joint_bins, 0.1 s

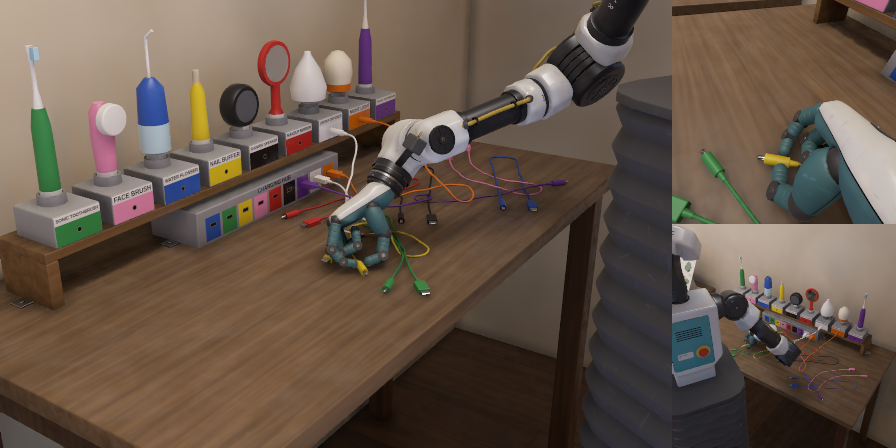R joints -17 38 98 55 -34 20, 385 -355 1, 13 50 -86, 97 -26 0, 4, tips 19 32 107, 21 56 109, 7 45 63, -10 43 56, -22 42 51. Torso joints 427. Base. Camera 881 655 533, -38 -84 -38, -91 42 -1

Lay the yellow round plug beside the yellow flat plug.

124 134 133 128 129 136 46 128 128 127 127 131 128 128 127 131 128 127 130 128 128 129 128 128 128 128
